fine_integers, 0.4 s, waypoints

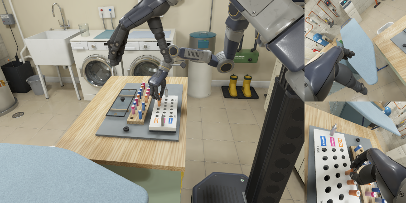R 451 -123 98, 0 0 -100, 62 79 0, 8, tips 15 35 124, 24 57 125, 7 59 125, -10 42 56, -22 41 51. L 420 362 471, 0 0 -100, -100 0 0, 96, tips 15 12 123, 21 -106 124, 4 -106 125, -13 -107 122, -28 -104 102. Base. Camera 321 816 627, 15 -85 -50, -99 -15 -5
45057,-12284,9850,10216,29708,-15,807,1514,3509,12375,2403,5700,12527,651,5932,12472,-1036,4213,5609,-2182,4143,5091,41991,36164,47138,22192,-22188,-9,9600,1508,1204,12307,2107,-10567,12423,400,-10621,12530,-1251,-10690,12154,-2811,-10437,10222,0,0,0

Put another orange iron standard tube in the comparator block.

45042,-12317,9265,10217,29714,-26,1479,1544,3125,12415,2411,6110,12549,657,6316,12496,-1010,4197,5610,-2137,4144,5080,41977,36158,47141,22199,-22196,-7,9600,1508,1204,12307,2107,-10568,12423,400,-10621,12530,-1251,-10690,12154,-2811,-10437,10222,6,4,0
